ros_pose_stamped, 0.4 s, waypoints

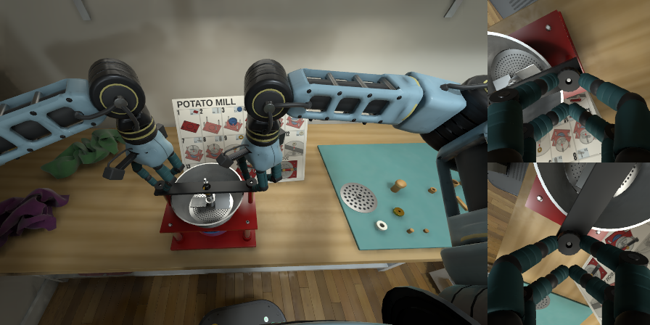R 385 -89 1048, 2 0 -100, 92 39 1, 18, tips 18 -17 131, 19 18 131, -19 7 128, -19 -7 128. L 421 126 1049, 0 0 -100, 52 85 0, 18, tips 19 17 130, 19 -17 130, -19 -5 127, -19 6 127. Base. Camera 131 -13 1410, 64 -11 -76, -16 -99 0
right_pose: {position: {x: 0.3847, y: -0.0892, z: 1.0482}, orientation: {x: 0.552, y: 0.834, z: 0.003, w: 0.008}}
right_gripper: {position: 0.0179}
right_thumb: {thumb_x: 0.0183, thumb_y: -0.0166, thumb_z: 0.1308}
right_index: {index_x: 0.0186, index_y: 0.0176, index_z: 0.1305}
right_middle: {middle_x: -0.0186, middle_y: 0.0067, middle_z: 0.1277}
right_ring: {ring_x: -0.0186, ring_y: -0.0068, ring_z: 0.1276}
left_pose: {position: {x: 0.4207, y: 0.1260, z: 1.0489}, orientation: {x: -0.270, y: -0.963, z: 0.001, w: 0.001}}
left_gripper: {position: 0.0177}
left_thumb: {thumb_x: 0.0188, thumb_y: 0.0168, thumb_z: 0.1300}
left_index: {index_x: 0.0186, index_y: -0.0171, index_z: 0.1304}
left_middle: {middle_x: -0.0186, middle_y: -0.0051, middle_z: 0.1271}
left_ring: {ring_x: -0.0186, ring_y: 0.0060, ring_z: 0.1270}
base: {forward: 0.0000, left: 0.0000, turn_left: 0.000}

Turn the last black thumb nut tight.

right_pose: {position: {x: 0.3666, y: -0.0865, z: 1.0487}, orientation: {x: 0.898, y: 0.440, z: -0.001, w: 0.009}}
right_gripper: {position: 0.0030}
right_thumb: {thumb_x: 0.0181, thumb_y: -0.0013, thumb_z: 0.1247}
right_index: {index_x: 0.0186, index_y: -0.0044, index_z: 0.1207}
right_middle: {middle_x: -0.0186, middle_y: -0.0048, middle_z: 0.1216}
right_ring: {ring_x: -0.0186, ring_y: 0.0047, ring_z: 0.1215}
left_pose: {position: {x: 0.4043, y: 0.1171, z: 1.0495}, orientation: {x: -0.723, y: -0.691, z: 0.001, w: -0.002}}
left_gripper: {position: 0.0028}
left_thumb: {thumb_x: 0.0187, thumb_y: 0.0038, thumb_z: 0.1247}
left_index: {index_x: 0.0186, index_y: 0.0043, index_z: 0.1207}
left_middle: {middle_x: -0.0186, middle_y: 0.0063, middle_z: 0.1205}
left_ring: {ring_x: -0.0186, ring_y: -0.0054, ring_z: 0.1218}
base: {forward: 0.0001, left: -0.0003, turn_left: 0.000}
